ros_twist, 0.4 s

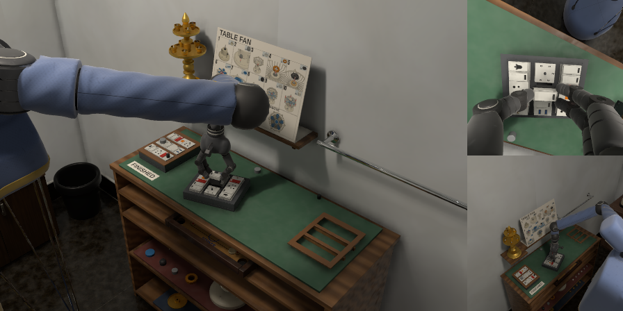R 726 -258 104, -1 3 -100, -32 95 4, 38, tips 0 -31 176, 15 29 177, -15 30 178. Base. Camera -388 -1335 1238, 62 55 -56, 66 -75 -1

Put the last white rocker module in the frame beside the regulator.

twist: {linear: {x: 0.000, y: -0.001, z: -0.005}, angular: {x: 0.00, y: 0.00, z: 0.00}}
gripper: {position: 0.023}
thumb: {thumb_x: 0.000, thumb_y: 0.000, thumb_z: 0.000}
index: {index_x: 0.000, index_y: 0.000, index_z: 0.000}
middle: {middle_x: 0.000, middle_y: 0.000, middle_z: 0.000}
cmd_vel: {linear: {x: 0.000, y: 0.000}, angular: {z: 0.000}}
